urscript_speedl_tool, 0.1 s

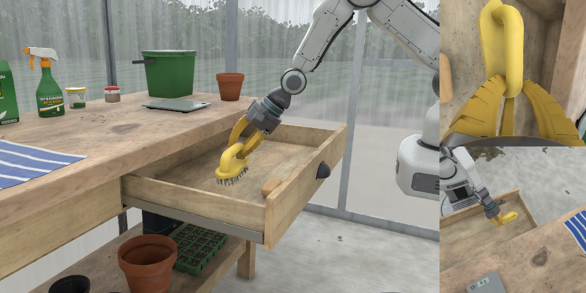R 51 301 975, -58 81 8, -81 -59 7, 22. Camera 411, 0 28 96, 100 -1 0

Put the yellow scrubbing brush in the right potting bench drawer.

speedl(in_tool([-0.002, -0.062, 0.089, 0.00, 0.00, 0.00]), a=5)
rq_move(252)
